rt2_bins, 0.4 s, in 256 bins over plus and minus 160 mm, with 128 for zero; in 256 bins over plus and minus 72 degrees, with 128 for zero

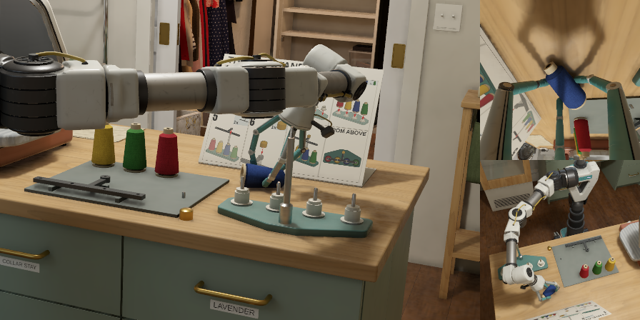R 684 -412 931, 7 41 -91, -80 56 19, 53, tips 0 -30 199, 35 20 200, -25 14 199. Base. Camera -1027 -906 1414, 92 30 -25, 32 -94 6

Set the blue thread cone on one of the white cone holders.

0 128 128 159 128 128 128 200 128 128 128 128 128 128 128 128 128 128 128 128
